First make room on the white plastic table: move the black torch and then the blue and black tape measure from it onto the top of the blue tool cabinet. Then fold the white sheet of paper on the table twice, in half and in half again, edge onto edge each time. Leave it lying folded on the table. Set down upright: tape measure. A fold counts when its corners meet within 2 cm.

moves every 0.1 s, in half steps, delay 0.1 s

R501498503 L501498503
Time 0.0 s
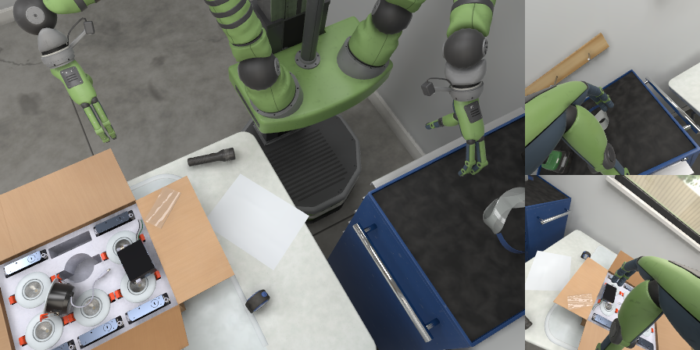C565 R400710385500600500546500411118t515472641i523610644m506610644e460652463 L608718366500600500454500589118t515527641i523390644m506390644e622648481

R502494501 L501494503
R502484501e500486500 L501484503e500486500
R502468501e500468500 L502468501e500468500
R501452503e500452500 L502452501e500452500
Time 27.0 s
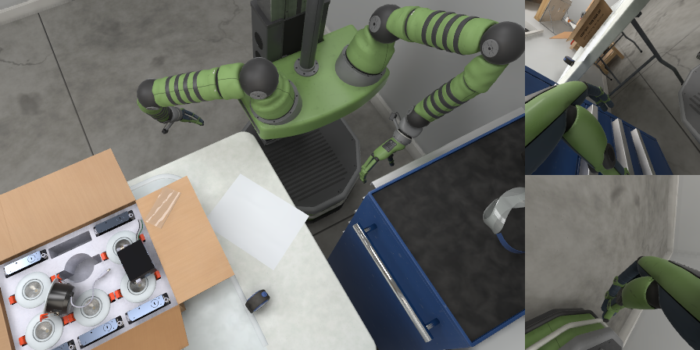C565 R422927513576565500465542584000t515533646i523544644m507544644e404793458 L604843409501596473585513550118t515527641i523390644m506390644e649701431

R426630382440384515500
R427612378444388519500
R430594380450394524500
R435576383457402528500
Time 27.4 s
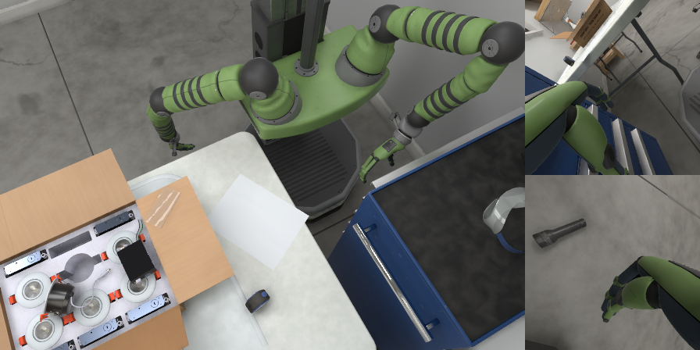C565 R406956492560575528421561507000t515533646i523544644m507544644e412806460 L604843409501596473585513550118t515527641i523390644m506390644e649701431

R443558390463410529500
R447544399468420530500e537548504
R454532411474428531500e536542510
R461522425478438529500e535538512
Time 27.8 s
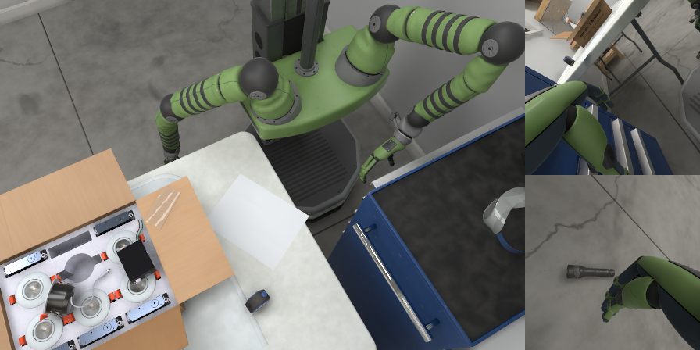C565 R393968473527590535426542448000t515533646i523544644m507544644e418816460 L604843409501596473585513550118t515527641i523390644m506390644e649701431

R469514436483448527500e531532507
R475508449486458522500e525526506
R482504461490466520500e520520505
R488502474492476514500e514516504
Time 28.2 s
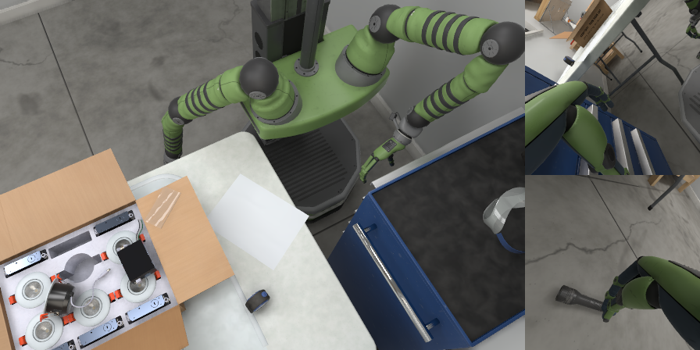C565 R385972460500596529443524421000t515533646i523544644m507544644e424822461 L604843409501596473585513550118t515527641i523390644m506390644e649701431

R492500483494484510500e511510502
Re506506501
hold
hold
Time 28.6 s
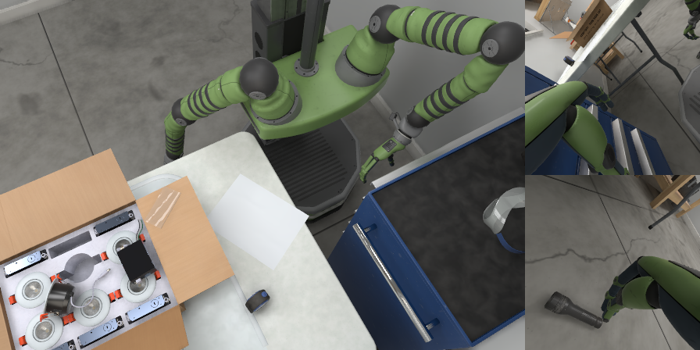C565 R382973456490596525452517414000t515533646i523544644m507544644e426824462 L604843409501596473585513550118t515527641i523390644m506390644e649701431

hold
Rt500498501i500504500m500505501
Rt500485501i501515501m500512501
Rt501476500i501526500m500524500
Rt500476498i500522499m500526499
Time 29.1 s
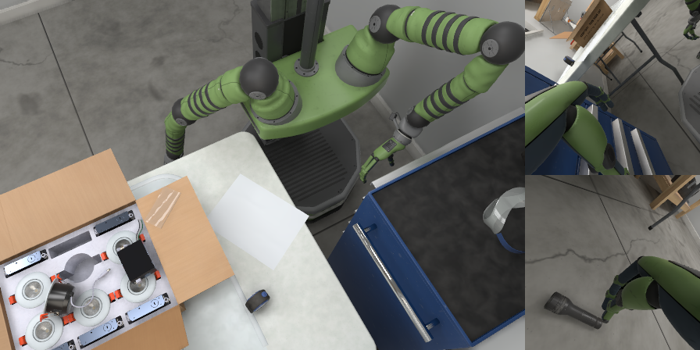C565 R382973456490596525452517414006t515529647i523550644m507550644e426824462 L604843409501596473585513550118t515527641i523390644m506390644e649701431

Ri499517499
Rt500493499
hold
hold
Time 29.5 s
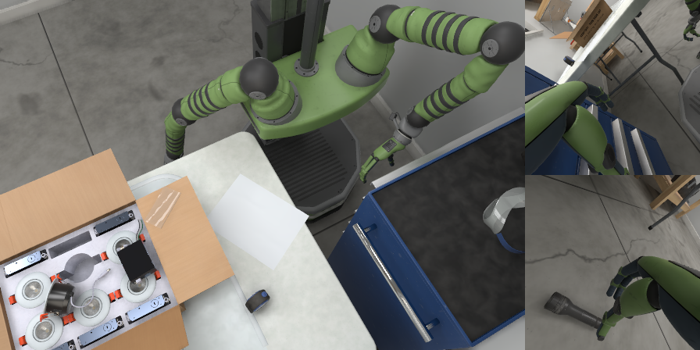C565 R382973456490596525452517414053t515507646i523575644m507576643e426824462 L604843409501596473585513550118t515527641i523390644m506390644e649701431

Rt500499500
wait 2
R500500500 L502502501
R500512500e500512500 L502514501e500514500
R500526500e500528500 L502528501e500530500
R500538500e497538501 L501538503e502538501
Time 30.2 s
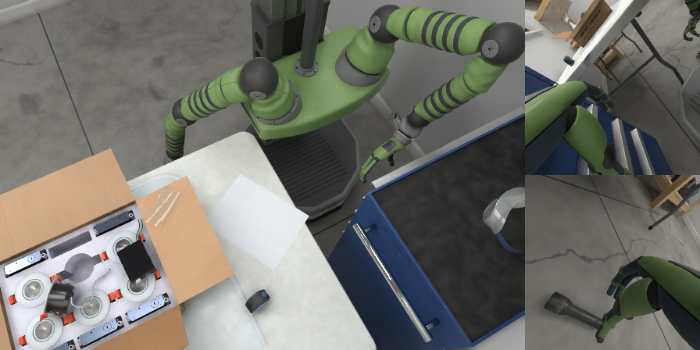C565 R382973456490596525452517414056t515505646i523576644m507576643e426825462 L604844409501596473585513550118t515527641i523390644m506390644e649701431

R500532500e497532501 L499530502e501532503
L500516500
hold
L502500501
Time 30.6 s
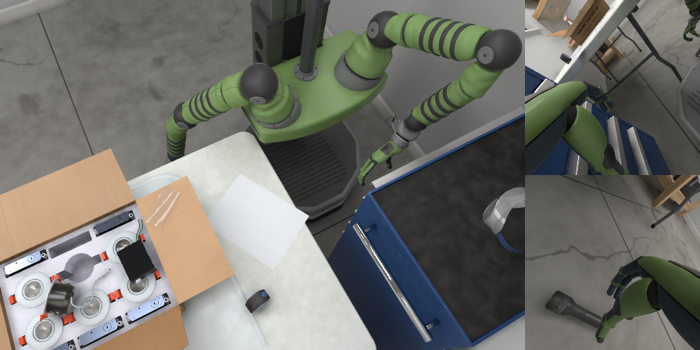C565 R382979456490596525452517414056t515505646i523576644m507576643e426831462 L603850410501596473585513550118t515527641i523390644m506390644e649707431

hold
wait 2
R500500500 L502502501
R500504500e500506500 L500506500
R500506500e500508500 L500508500
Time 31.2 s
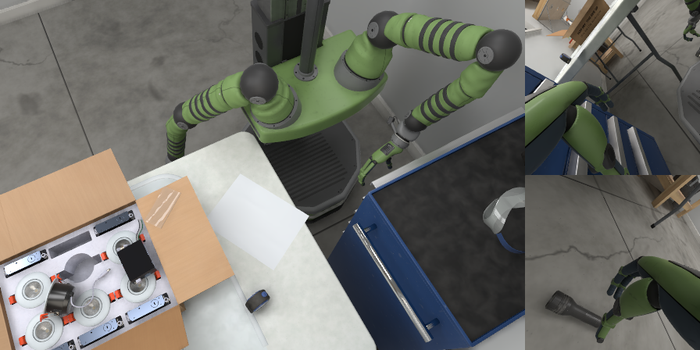C565 R382979456490596525452517414056t515505646i523576644m507576643e426831462 L604850410501596473585513550118t515527641i523390644m506390644e649707431

hold
L502500501
hold
hold
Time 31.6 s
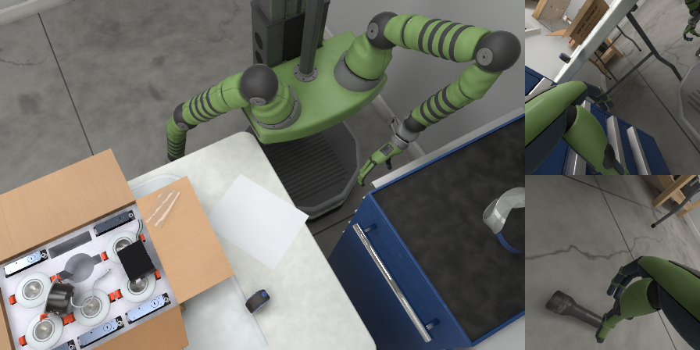C565 R382980456490596525452517414056t515505646i523576644m507576643e426832462 L603851409501596473585513550118t515527641i523390644m506390644e649708431

hold
R500500500
R500504500e500506500 L500504500
R502508501e499508502 L500508500
L502508501
hold
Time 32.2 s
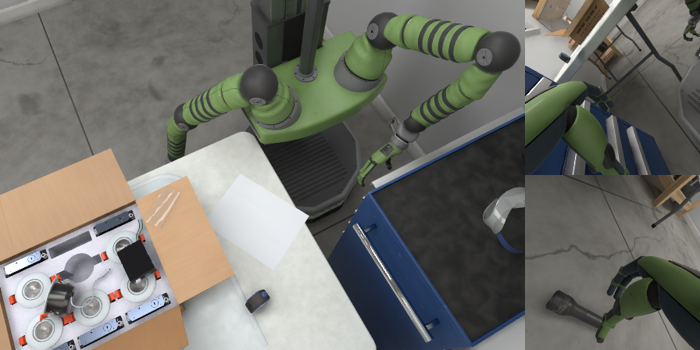C565 R382981456490596525452517414056t515505646i523576644m507576643e426833462 L604851409501596473585513550118t515527641i523390644m506390644e649709431

L501500503
hold
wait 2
R500500500
R500506500e500506500 L502506501e498506499
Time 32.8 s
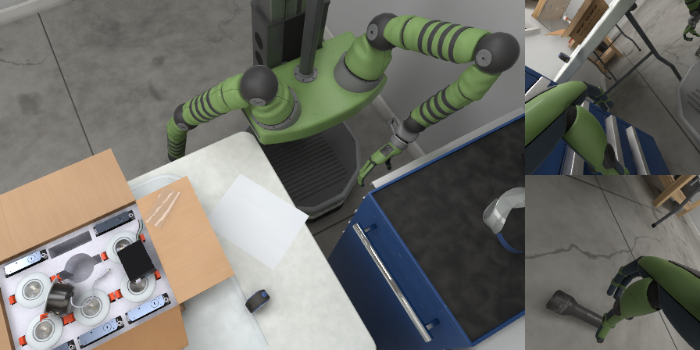C565 R382981456490596525452517414056t515505646i523576644m507576643e426833462 L604852410501596473585513550118t515527641i523390644m506390644e649710431

R500512500e500514500 L502514501e498514499
R500516500e499516502 L500518500e500518500
L500510500
hold
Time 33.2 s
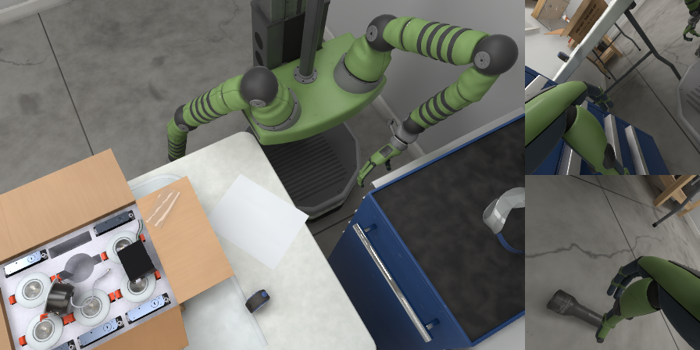C565 R382983456490596525452517414056t515505646i523576644m507576643e426835462 L604854410501596473585513550118t515527641i523390644m506390644e649712431

hold
hold
hold
R500504500e501506498 L502504501
R500518500e501518498 L502518501e500518500
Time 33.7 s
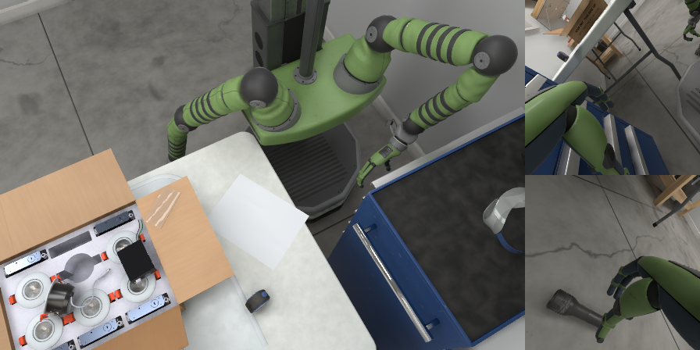C565 R382984456490596525452517414056t515505646i523576644m507576643e426835462 L604854410501596473585513550118t515527641i523390644m506390644e649712431

R500536500e501538498 L502536501e498536499
R499552502e508556495 L500552500e500554496
R499560502e515568491 L500562500e501562491
R500556500e511562493 L500558500e501558494
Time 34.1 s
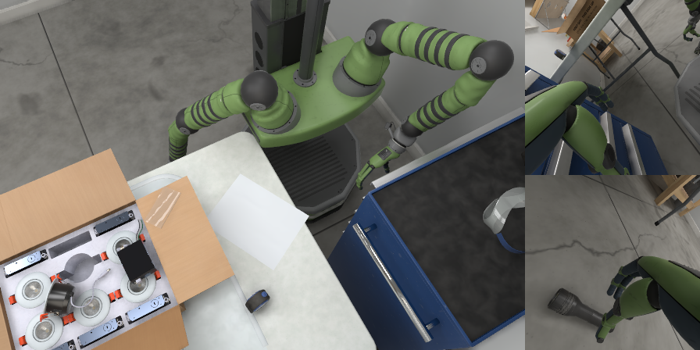C565 R382988456490596525452517414056t515505646i523576644m507576643e427841461 L604859410501596473585513550118t515527641i523390644m506390644e649718430

R500552500e507554497 L502552501e501552498
R500544500e495544504 L502544501e500544504
R500534500e481528512 L501534503e498532511
Re482510510
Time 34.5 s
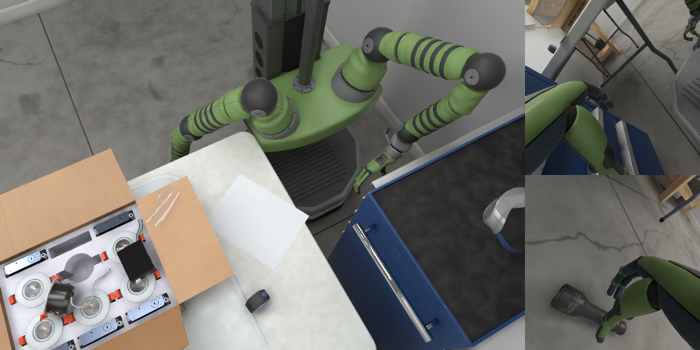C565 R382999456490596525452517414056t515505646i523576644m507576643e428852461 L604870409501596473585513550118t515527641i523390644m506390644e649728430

hold
hold
hold
hold
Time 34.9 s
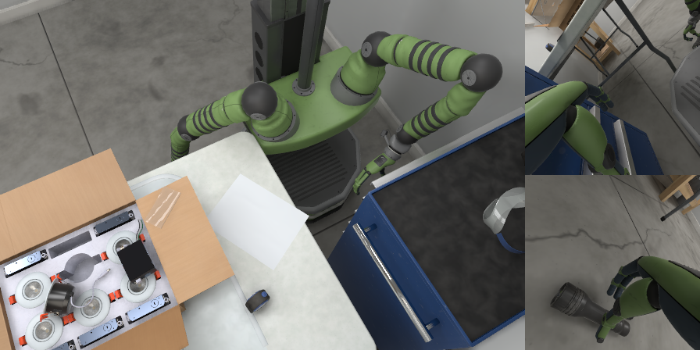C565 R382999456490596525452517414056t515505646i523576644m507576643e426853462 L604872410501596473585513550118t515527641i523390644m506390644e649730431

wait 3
R500500500 L500502500
R500502500 L500504500
R500504500e500506500 L502506501e500506500
R499506502e499506502 L502506501e501506503
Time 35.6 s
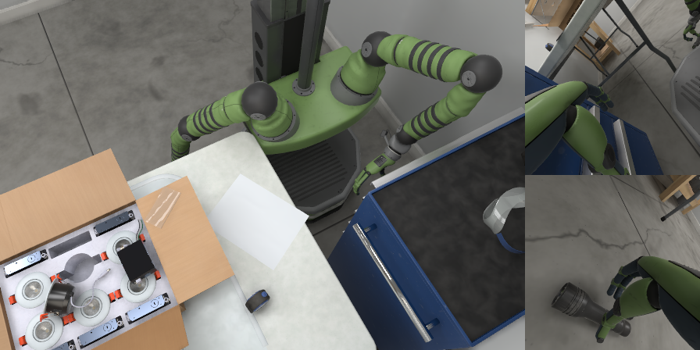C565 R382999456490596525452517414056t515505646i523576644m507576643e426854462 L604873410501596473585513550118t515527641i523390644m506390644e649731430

R499508502e496508502 L502506501e501508503
R499508502e500508500 L500508500e499508502
R500508500e500510500 L500510500e500510500
R500508500e500510500 L500510500e500512500
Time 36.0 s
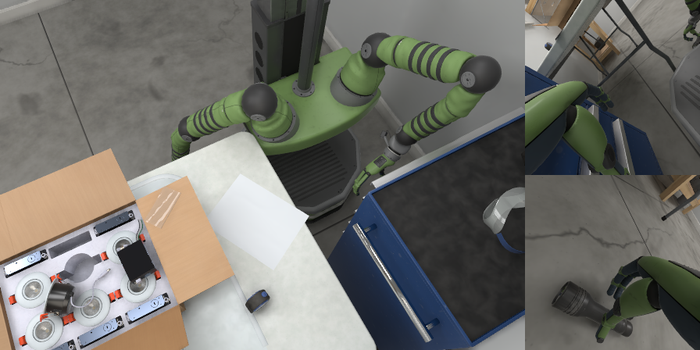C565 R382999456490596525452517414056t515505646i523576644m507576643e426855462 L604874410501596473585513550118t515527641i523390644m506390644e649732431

R500510500e500512500 L502510501e500512500
R500510500e500512500 L502512501e500512500
R500512500e500512500 L502512501e500512500
R500510500e500512500 L500512500e500512500
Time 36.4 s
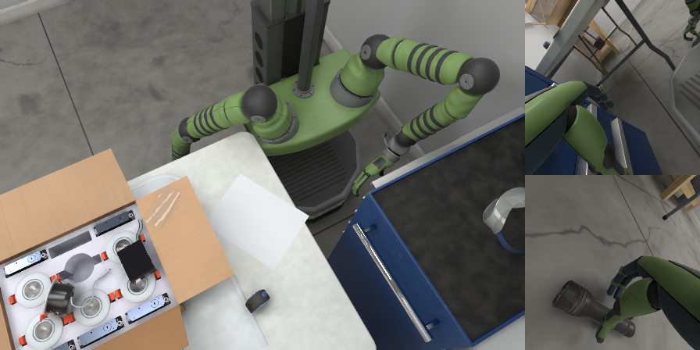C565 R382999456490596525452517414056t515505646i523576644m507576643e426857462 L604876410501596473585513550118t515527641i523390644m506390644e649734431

R500510500e500512500 L500510500e500510500
R500508500e500510500 L500510500e500510500
R500508500e500510500 L502508501e500510500
R500508500e500508500 L501508503e500508500
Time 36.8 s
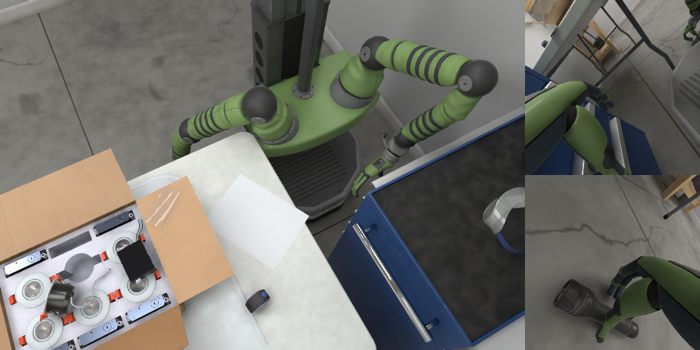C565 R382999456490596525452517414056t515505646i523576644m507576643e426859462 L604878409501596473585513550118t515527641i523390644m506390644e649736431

R500506500e500508500 L501506503
R500506500e500506500 L500506500
L500504500
R500502500
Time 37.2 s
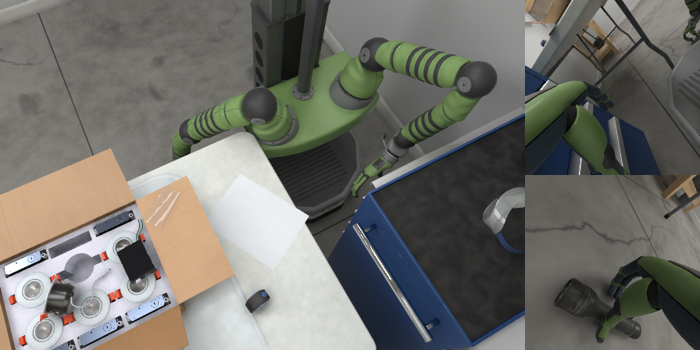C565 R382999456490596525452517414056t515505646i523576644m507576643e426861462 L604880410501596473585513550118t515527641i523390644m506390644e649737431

hold
L502500501
hold
hold
Ri500495500m500495500
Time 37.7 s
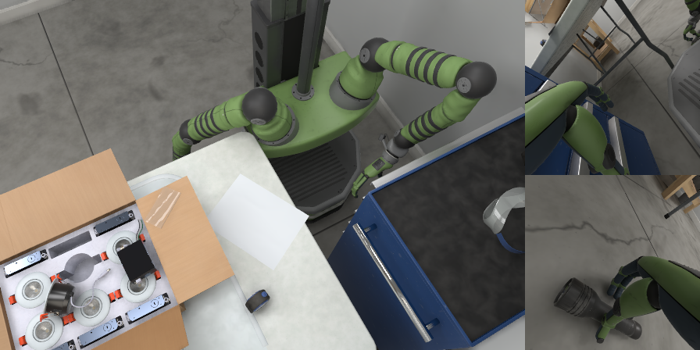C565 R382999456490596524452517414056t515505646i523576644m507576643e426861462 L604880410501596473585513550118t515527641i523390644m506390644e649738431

hold
Ri500495500m500495500
Ri500496500m500496500
Ri500496500m500496500
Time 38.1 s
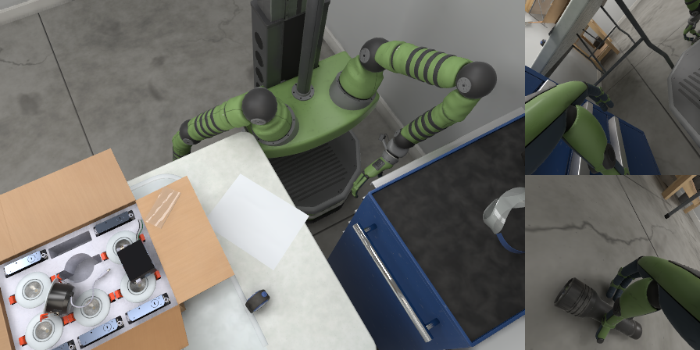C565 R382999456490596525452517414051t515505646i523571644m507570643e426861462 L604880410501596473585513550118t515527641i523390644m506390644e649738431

Ri500496500m500496500
Ri500496500m500496500
Ri500496500m500496500
Ri500496500m500496500
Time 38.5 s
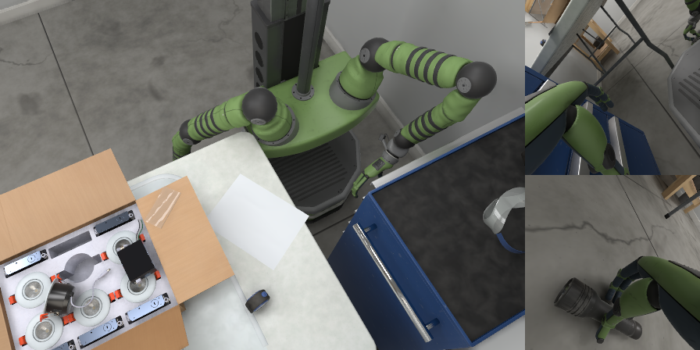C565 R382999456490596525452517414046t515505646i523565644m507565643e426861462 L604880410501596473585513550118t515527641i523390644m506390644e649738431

Ri500496500m500496500
Ri500496500m500496500
Ri500496500m500496500
Ri500496500m500496500
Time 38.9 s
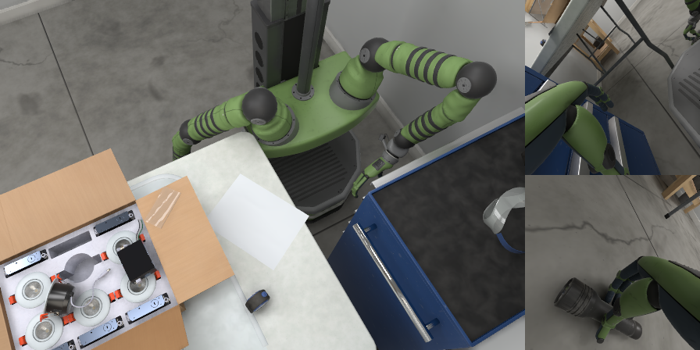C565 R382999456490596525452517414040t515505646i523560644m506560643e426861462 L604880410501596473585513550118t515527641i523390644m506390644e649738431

Ri500496500m500496500
Ri500496500m500496500
Ri500496500m500495500
Ri500495500m499500500
